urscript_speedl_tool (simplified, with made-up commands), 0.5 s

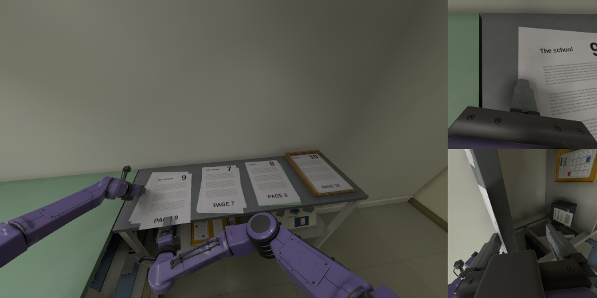R -235 672 319, -24 45 86, 12 89 -43, 91. L -415 620 487, 7 81 58, 99 0 -12, 0. Base. Camera 1509, 0 59 81, 100 0 0

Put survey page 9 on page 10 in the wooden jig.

right: speedl(in_tool([0.005, -0.016, -0.023, 0.18, 0.03, 0.02]), a=5)
right: rq_move(9)
left: speedl(in_tool([0.016, -0.001, -0.023, 0.00, 0.00, 0.00]), a=5)
left: rq_move(255)
set_base([0.000, 0.000, 0.000])
